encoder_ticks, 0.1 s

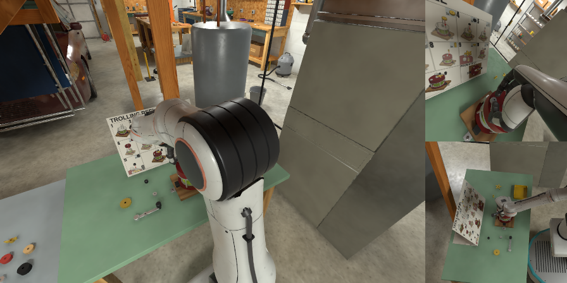R joints -2 7 115 -64 65 83, 578 -106 141, 2 -3 -100, 33 -94 3, 7, tips 23 46 155, 25 85 156, 9 63 91, -14 60 81, -32 59 74. Torso joints 444. Base. Camera 12 109 722, 64 -43 -63, -56 -83 0
2020,2125,3358,1316,2784,2988,7,23,46,155,25,85,156,9,63,91,-14,60,81,-32,59,74,444,0,0,2048

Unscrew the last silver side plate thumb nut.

2000,2229,3226,1301,3036,3076,7,24,47,155,25,86,156,9,63,100,-14,58,88,-31,57,79,444,0,0,2048
